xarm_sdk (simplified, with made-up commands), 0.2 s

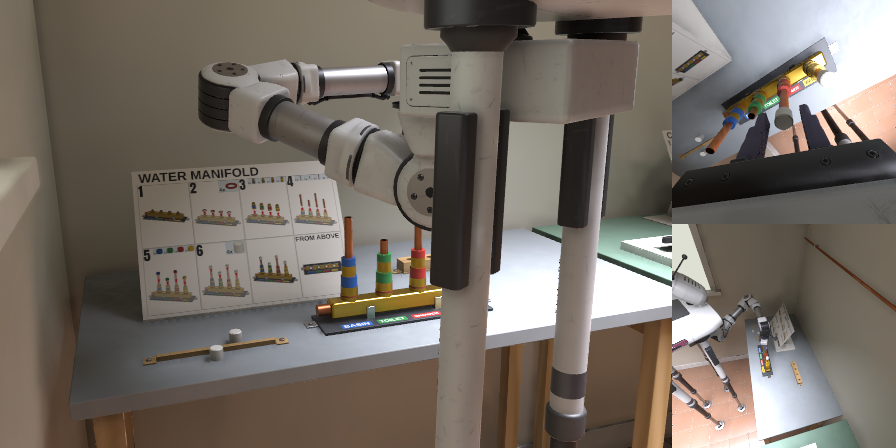R 462 -274 1041, 0 0 -100, -75 -66 0, 40. Base. Camera -209 717 1292, 64 -73 -24, -75 -66 -2
arm.set_servo_cartesian([462.5, -274.2, 1040.9, 180.0, 0.0, -48.3])
arm.set_gripper_position(311)
base.move(0.0, 0.0, 0.0)

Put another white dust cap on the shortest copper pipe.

arm.set_servo_cartesian([463.0, -272.8, 1054.4, 180.0, 0.0, -48.3])
base.move(0.1, 0.0, 0.0)
